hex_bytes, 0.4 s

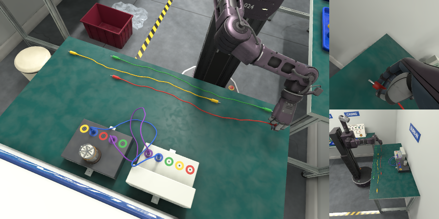R 457 644 267, 5 100 -4, -34 -2 -94, 7, tips 12 30 104, 20 49 106, 5 50 105, -9 35 47, -18 35 42. Base. Camera 713, 5 90 44, 100 -6 0

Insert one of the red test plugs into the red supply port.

56B9FC54051948A4AAFFF800800800800800800800800800800800800800800800800800800
